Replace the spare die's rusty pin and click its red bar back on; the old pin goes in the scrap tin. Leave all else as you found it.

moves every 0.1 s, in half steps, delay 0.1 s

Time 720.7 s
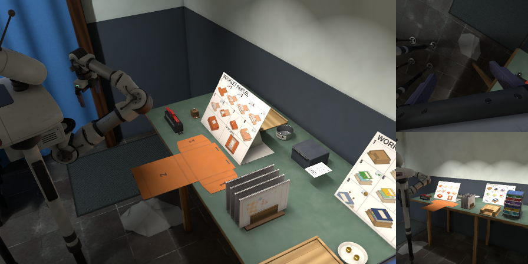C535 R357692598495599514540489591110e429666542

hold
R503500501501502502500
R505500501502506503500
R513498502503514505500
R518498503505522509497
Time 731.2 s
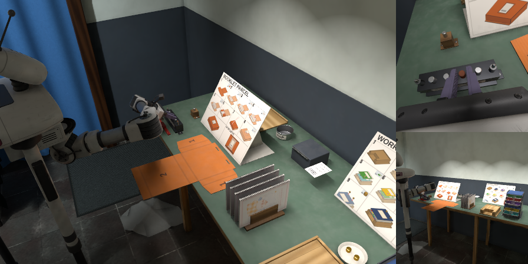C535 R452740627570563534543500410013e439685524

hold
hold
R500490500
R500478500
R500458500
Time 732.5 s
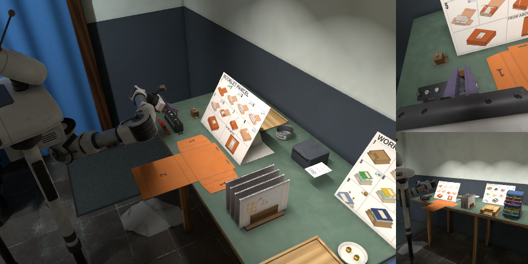C535 R459721610574560530538500408012e436676509

R551472376501512495500e461486381
R553472372501512495500e452492382
R553472372501512495500e445498386
R551474373501512495500e437500393
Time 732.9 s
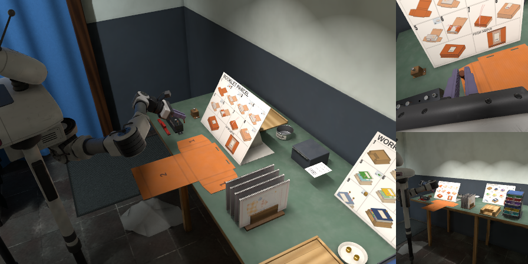C535 R470715584578557525530499405012e428674483

R552472375500512493500
R551472373500512493500
R551472373501512495500
R551472373503512493500e425514424
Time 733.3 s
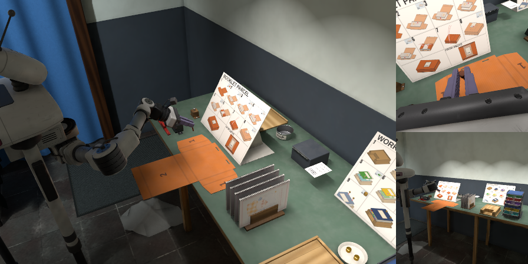C535 R481709558583553518522499403012e415675462

R552472375501512495500e429514433
R548474379501512495500e435512446
R543476390501510495500e442514455
R535480408501508495500e454512467
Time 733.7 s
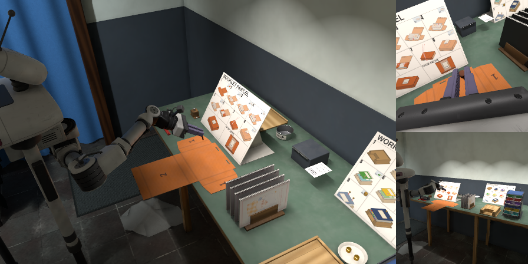C535 R492703532586549512514500401012e400678447

R529486428500506496500e466504479
R520492453501506497500e481504488
R513494471
R505496485
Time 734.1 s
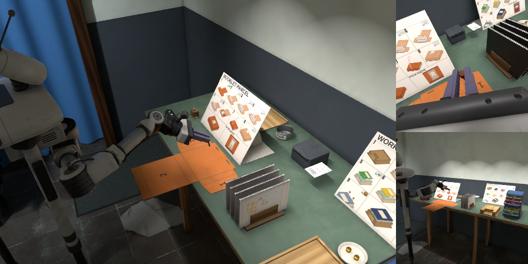C535 R498700518588547509510500400012e393680442

hold
hold
hold
R506496494
R513492483
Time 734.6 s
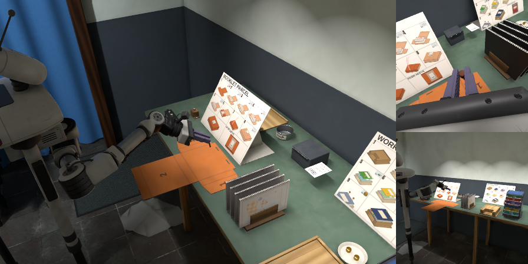C535 R498700518588547508509500400012e392680441

R523484465500498500500
R533476447
R547468427498496501500e481492493
R556460412499496503500e486490497
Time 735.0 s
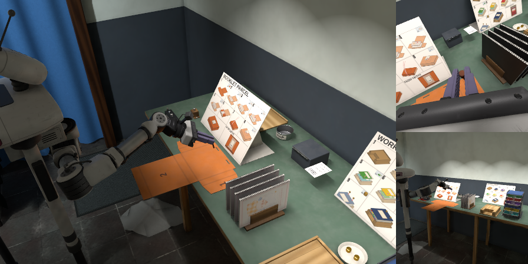C535 R502697511588547509510500401012e390680440

R563454399501496502500e492494498
R567452394501496502500
R570452392498496501500
R569452395498496501500
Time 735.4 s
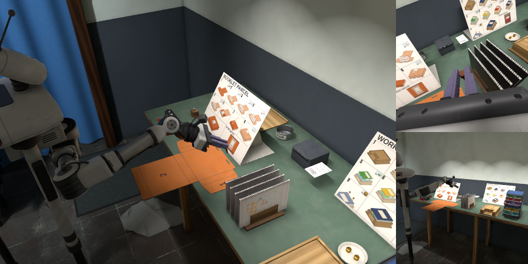C535 R516687491587549512514500401012e389679440

R566454397498496501500
R561456404500496500500
R550464420500498500500
R540472438498498501500
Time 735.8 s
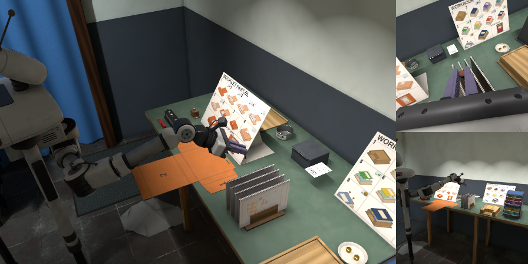C535 R530677469586550515517500401012e397680444

R527482460
R518488475
hold
R502498496500500500500
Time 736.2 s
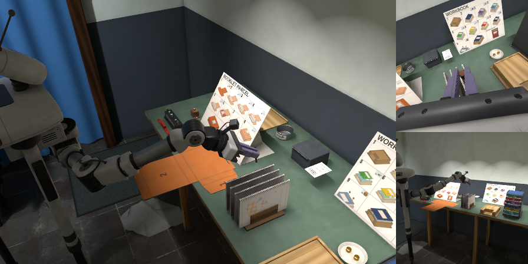C535 R536673460585550516518500402012e404680449

hold
R500500500
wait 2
R500502500e498498497
Re497494495
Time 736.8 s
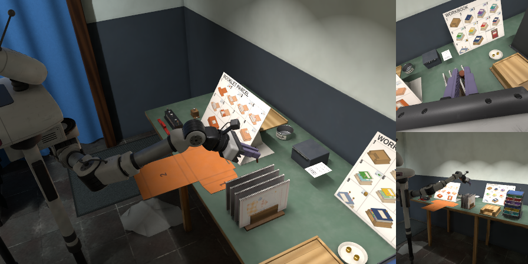C535 R537673459585550516518500402012e405680450

Re496490493
Re495490491
Re494486490
Re494484490
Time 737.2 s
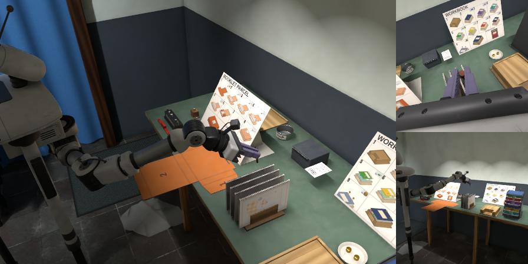C535 R537673459585550516518500402012e404678448

R500502500e494482490
Re492482491
Re492480491
R498502501e492480491
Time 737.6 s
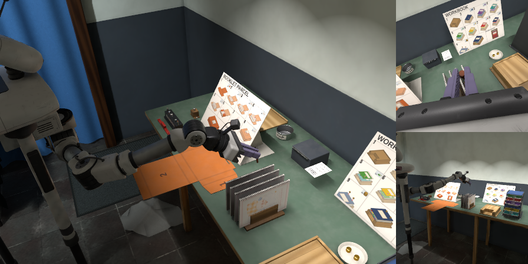C535 R537673459585550516518500402012e403675446

Re495482491
Re495482491
Re495478491
Re493476492
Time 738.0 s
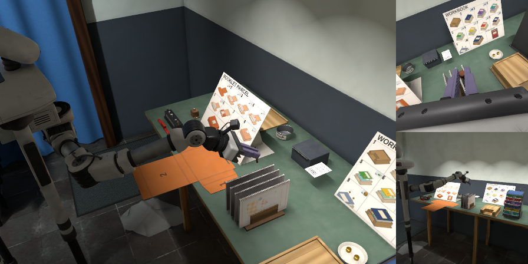C535 R537673459585550516518500402012e401669444

Re493476492
Re497480495
Re498484497
Re496490498
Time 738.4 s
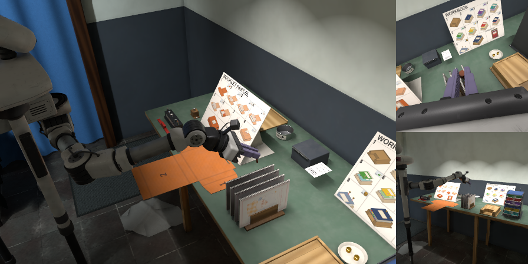C535 R537673459585550515518500402012e400666443

R500498500e499490498
Re499490498
hold
R498500501
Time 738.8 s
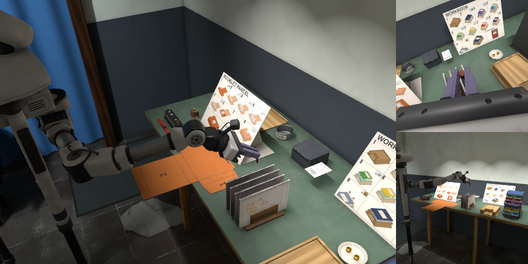C535 R537673459585550516518500402012e399663442

hold
R500498500
hold
hold
hold
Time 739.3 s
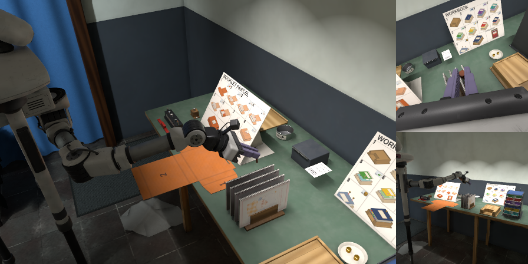C535 R537673459585550516518500402012e399663442

R499500503
B500499500
R499500503
R498498504 B500498499
R497498507 B500497499
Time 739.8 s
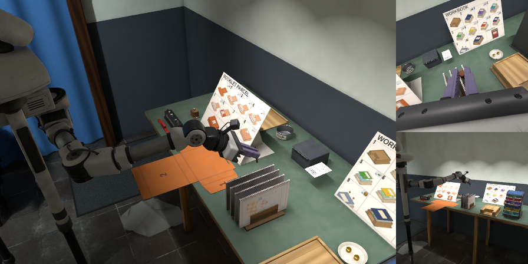C535 R537673460585550516518500402012e399663442

R497498507 B500497499
R496500509 B500496499
R495500510500498500500 B500496499
R496500512 B500495499
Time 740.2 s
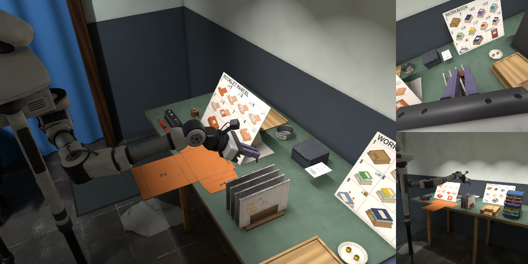C535 R537673459585550515518500402012e400663440

R496500512 B499495499
R493498516 B499494499
R492498514 B500494499
R493500516 B500493498
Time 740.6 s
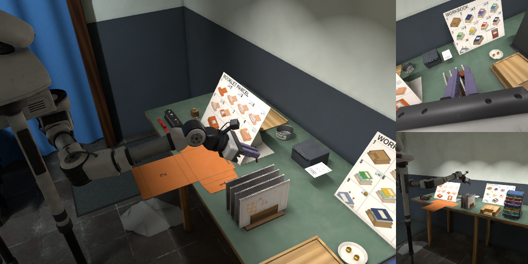C535 R536673460585550516518500402012e400663438

R494502520 B500492498
R492500521500498500500 B500492498
R491498520 B500491498
R490500522 B499491498
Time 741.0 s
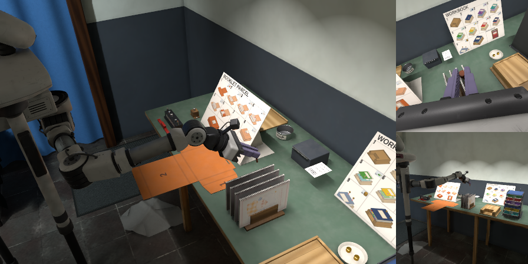C535 R537673460585550516518500402012e400662434

R490500522 B499490498
R488500523 B499490498
R490500525500498500500 B500490497
R489500528 B500489497
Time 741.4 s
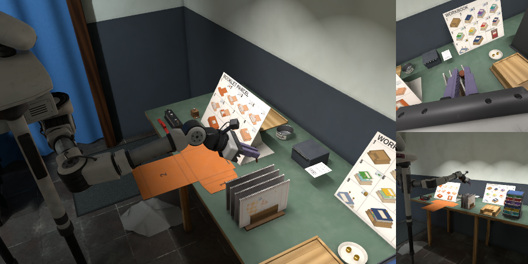C535 R536673460585550515518500402012e401661430

R489500528 B500489497
R487500529 B499488498
R488498531500498500500 B499488497
R486498532 B499487497
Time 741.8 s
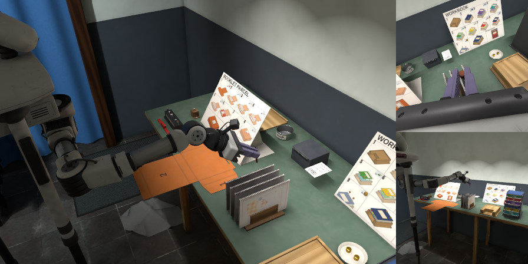C535 R536673460585550515518500402012e402660425

R486500532 B500487497
R486500534500498500500 B500486497
R486500534 B499486497
R486500534 B499486497
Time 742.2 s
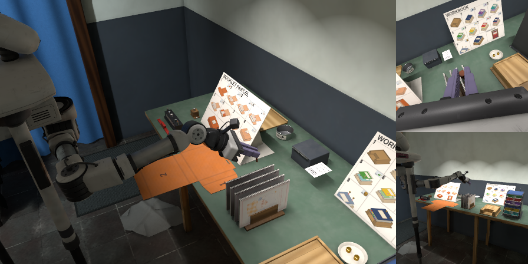C535 R537673460585550516518500402012e405659417

R483500534e497490499 B499485496
R485500537500498500500e495488499 B500485496
R485500537 B500485496
R483500538 B499484497
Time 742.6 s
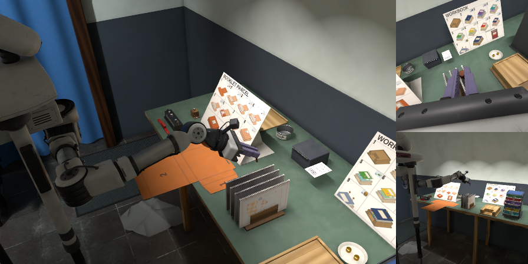C535 R537673460585550516518500402012e407657413

R483498541500498500500 B499484496
R483500538 B499484496
R483500538500498500500 B499484496
R484500543 B499483497
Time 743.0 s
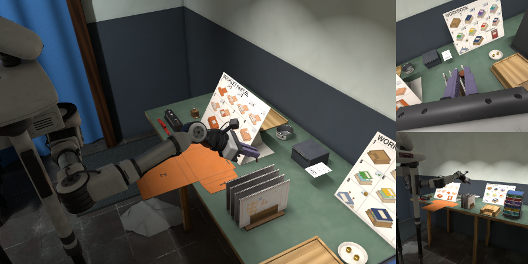C535 R536673460585550515518500402012e410657406

R483498541500498500500 B500483496
R481498542 B500482496
R482500544500498500500e504492502 B499482496
R483500545e508490505 B499482496
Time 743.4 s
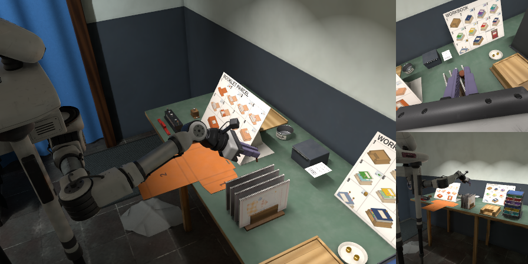C535 R537673460585550515518500402012e414657400

R481500542500498500500 B499483496
R482500544 B499483496
R482500544500498500500 B499482496
R480498545 B499482495
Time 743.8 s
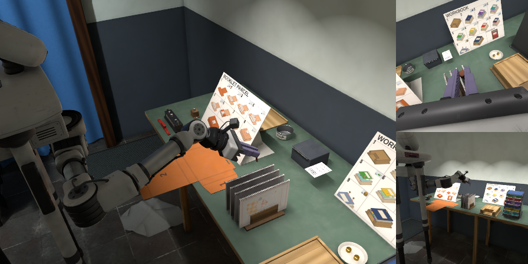C535 R536673460585550515518500402012e419655393

R480498545500498500500 B499482495
R481500546500498500500e510492505 B499482496
R480500545500498500500 B500481496
R482500544500498500500 B500481496
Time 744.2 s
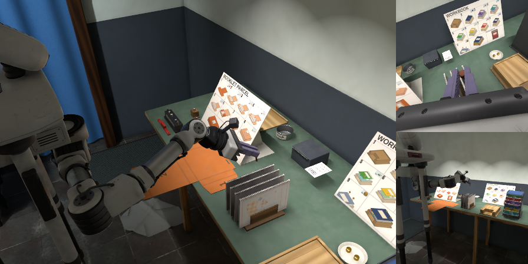C535 R536673460585550515518500402012e425655387

R481500546 B499481495
R480500545500498500500 B499482496
R480498545 B499482496
R480500545500498500500e516488511 B499482496
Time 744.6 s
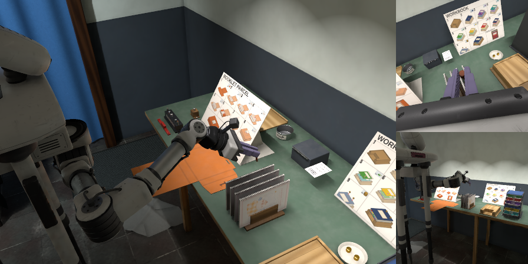C535 R536673460585550515518500402012e432654381

R481500546 B499482495
R482498544500498500500 B499482496
R480498545 B499482496
R482500544500498500500 B499482496
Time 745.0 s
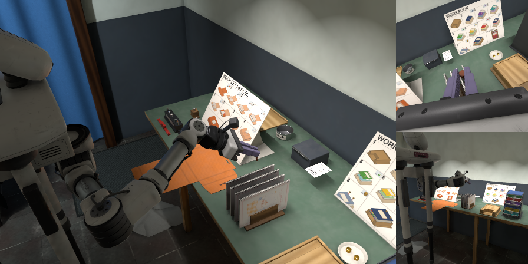C535 R536673460585550515518500402012e439652376

R482500544 B499482495
R482500544500498500500 B500482496
R481500542500498500500e521492515 B500482496
R481500542e522490517 B499483496
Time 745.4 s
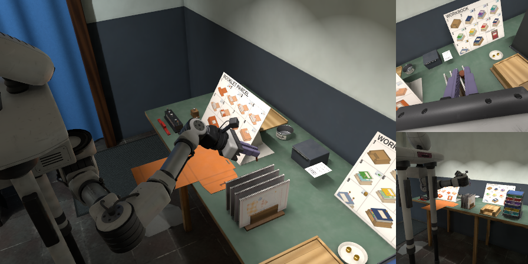C535 R536673460585550515518500402012e447651371

R481500542500498500500e521486520 B499483496
R481498542 B499483496
R483500541500498500500 B499483496
R484500540 B499484496
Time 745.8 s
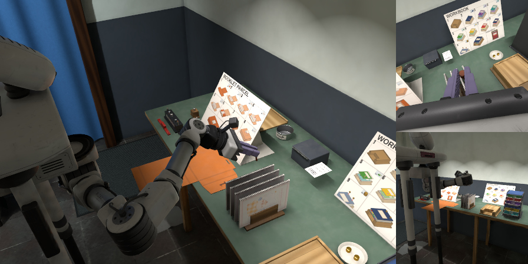C535 R536673460585550515518500402012e454649368

R482498539500498500500 B499484496
R483500538500498500500 B500484496
R484500540 B500484497
R485500537500498500500 B499485497
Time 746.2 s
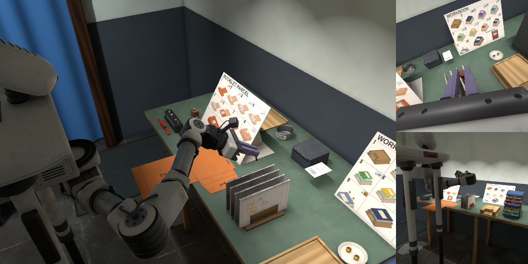C535 R536673460585550515518500402012e462648365

R483500538e521488523 B499485497
R484500535e521488523 B499485496
R486500534500498500500e520490525 B500486496
R486500534e519490524 B500486497
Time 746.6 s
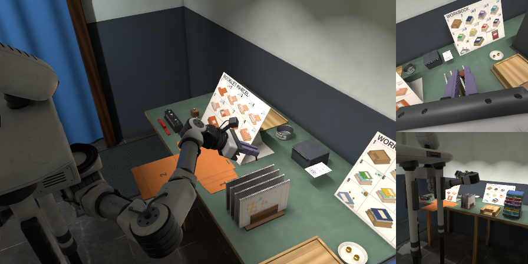C535 R536673460585550516518500402012e469645363

R485500533 B499486497
R485500533 B499487497
R485500530500498500500 B499488497
R488500531 B500488497
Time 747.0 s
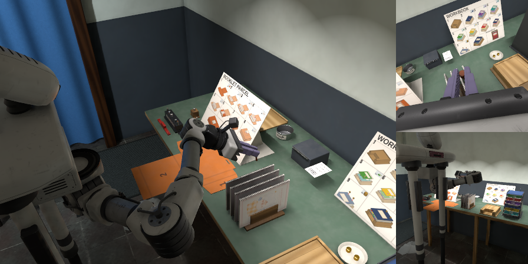C535 R536673460585550516518500402012e475644362

R488500531 B500488497
R489498528 B500488497
R490500525500498500500 B499489498
R490500525 B499490498
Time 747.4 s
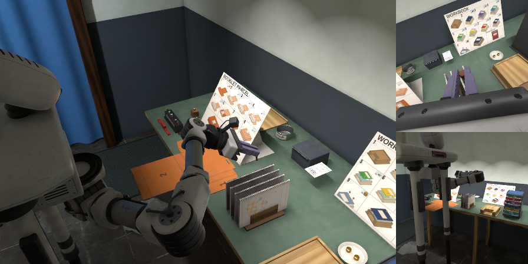C535 R537673460585550515518500402012e481643362

R488500523 B499490498
R488500523 B500490497
R492500521 B500491498
R492500521 B500492498
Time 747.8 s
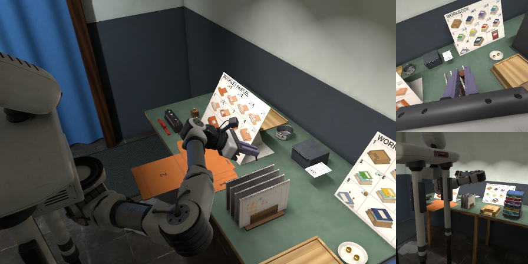C535 R536673460585550516518500402012e485642361

R491500520500498500500 B499492498
R492500517e506492513 B500493498
R493500516 B500493498
R494500518 B500494499
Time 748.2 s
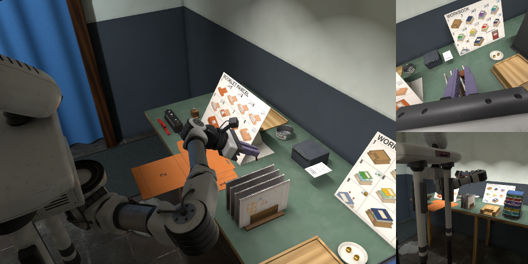C535 R536673460585550516519500402012e488641361

R493500516 B499494499
R493498511 B500495499
R495498510 B500495499
R497500511 B500496499
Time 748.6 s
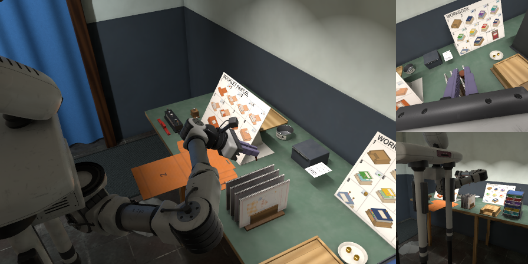C535 R536673460585550516518500402012e491640362

R496500509 B500496499
R495500508 B500497499
R497500507 B500498499
B500498500
